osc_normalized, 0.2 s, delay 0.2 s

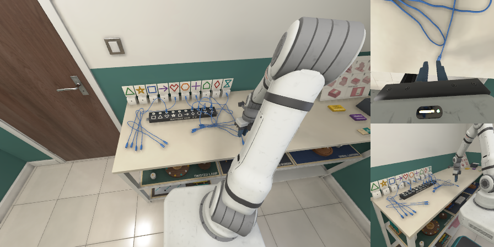R 411 -212 75, -7 -2 -100, 21 -98 0, 19. Base. Camera 0 143 687, 64 -6 -76, -9 -100 0

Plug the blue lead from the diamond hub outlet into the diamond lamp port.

[-0.013, -0.021, -0.080, 0.003, 0.110, -0.225, 0.65, 0.000, 0.000, 0.000]
